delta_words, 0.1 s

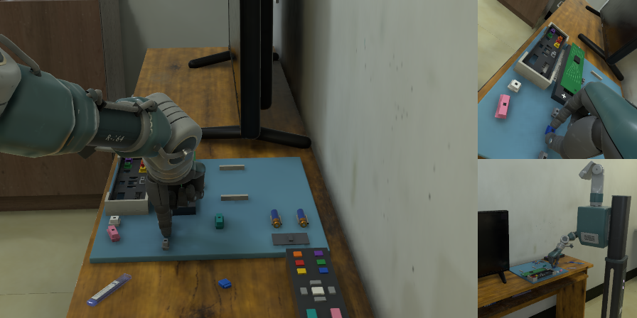R -108 486 902, 0 100 6, 1 -6 100, 0, tips 15 36 124, 16 57 125, 7 44 70, -10 40 62, -21 39 56. Base. Camera 516, 0 39 92, 100 1 0

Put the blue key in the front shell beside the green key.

R right 1 up 3 open 1t500504499i501498499m500500497r500501498l500501499 B500500500
